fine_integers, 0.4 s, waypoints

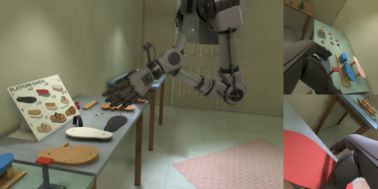R 312 -698 36, 5 10 -99, 7 -99 -9, 96, tips 15 -12 123, 26 105 124, 5 106 125, -11 40 66, -27 38 60. L 407 310 352, 84 -29 -45, -22 -95 20, 96, tips 15 12 123, 26 -105 124, 5 -106 125, -16 -106 122, -40 -102 103. Base. Camera 351 1024 526, -5 -96 -26, -100 5 3
31155,-69795,3611,-30433,-955,-815,9600,1498,-1226,12299,2592,10544,12443,500,10635,12532,-1129,3994,6628,-2707,3773,5963,40729,31000,35206,24501,-1249,14494,9600,1502,1199,12308,2592,-10542,12444,500,-10619,12530,-1612,-10635,12168,-3972,-10202,10319,0,0,0

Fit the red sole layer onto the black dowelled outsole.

31233,-69623,1755,-30448,-1036,-907,9600,1499,-1201,12307,2591,10539,12445,500,10631,12533,-1114,3937,6688,-2687,3779,5989,40749,30980,35267,24495,-1254,14495,9600,1500,1195,12310,2592,-10539,12445,500,-10616,12531,-1612,-10634,12168,-3972,-10201,10319,7,26,2
